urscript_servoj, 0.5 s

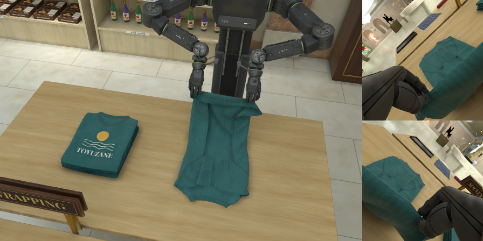R joints 89 43 -107 114 43 -66 85, 522 -128 1022, 0 0 -100, 100 1 0, 2, tips 12 26 104, 18 41 105, 3 41 107, -11 39 103, -24 40 92. L joints 87 39 -105 113 43 -70 88, 518 105 1020, 0 0 -100, -100 -2 0, 0, tips 13 -38 101, 18 -48 106, 4 -46 105, -10 -40 102, -24 -42 92. Torso joints 835. Base. Camera 1724 15 2055, -69 -13 -71, -20 98 1
servoj([1.5518, 0.7463, -1.8693, 1.9849, 0.7524, -1.1574, 1.4864]) # right
rq_move(249) # right
set_thumb([0.012, 0.026, 0.104]) # right
set_index([0.018, 0.041, 0.105]) # right
set_middle([0.003, 0.041, 0.107]) # right
set_ring([-0.011, 0.039, 0.103]) # right
set_little([-0.024, 0.040, 0.092]) # right
servoj([1.5200, 0.6775, -1.8348, 1.9723, 0.7476, -1.2300, 1.5411]) # left
rq_move(255) # left
set_thumb([0.013, -0.038, 0.101]) # left
set_index([0.018, -0.048, 0.106]) # left
set_middle([0.004, -0.046, 0.105]) # left
set_ring([-0.010, -0.040, 0.102]) # left
set_little([-0.024, -0.042, 0.092]) # left
set_torso([0.835])
set_base([0.000, 0.000, 0.0000])

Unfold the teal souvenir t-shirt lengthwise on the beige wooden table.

servoj([1.5539, 0.7512, -1.8688, 1.9979, 0.7495, -1.1643, 1.4918]) # right
rq_move(254) # right
set_thumb([0.017, 0.061, 0.087]) # right
set_index([0.015, 0.020, 0.094]) # right
set_middle([0.005, 0.029, 0.100]) # right
set_ring([-0.011, 0.038, 0.102]) # right
set_little([-0.023, 0.040, 0.092]) # right
servoj([1.5221, 0.6816, -1.8348, 1.9849, 0.7447, -1.2367, 1.5473]) # left
set_thumb([0.018, -0.063, 0.087]) # left
set_index([0.016, -0.027, 0.096]) # left
set_middle([0.004, -0.037, 0.101]) # left
set_ring([-0.010, -0.041, 0.102]) # left
set_little([-0.023, -0.043, 0.092]) # left
set_base([0.001, 0.000, 0.0001])
